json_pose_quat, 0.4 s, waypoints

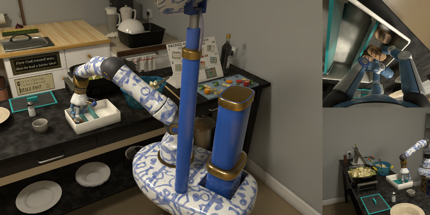R 633 44 878, 6 17 -98, 35 92 18, 33, tips 0 29 103, 20 11 148, -19 10 148. Base. Camera -441 857 1690, 49 -72 -50, -82 -57 2
{"arm": {"position": [0.633, 0.044, 0.878], "rotation": [0.012, 0.178, 0.980, 0.087], "gripper": 0.033, "thumb": [0.000, 0.029, 0.103], "index": [0.020, 0.011, 0.148], "middle": [-0.019, 0.010, 0.148]}, "base": [0.000, 0.000, 0.000]}

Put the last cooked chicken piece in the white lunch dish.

{"arm": {"position": [0.633, 0.043, 0.863], "rotation": [0.014, 0.179, 0.980, 0.087], "gripper": 0.019, "index": [0.017, 0.011, 0.147], "middle": [-0.016, 0.010, 0.147]}}
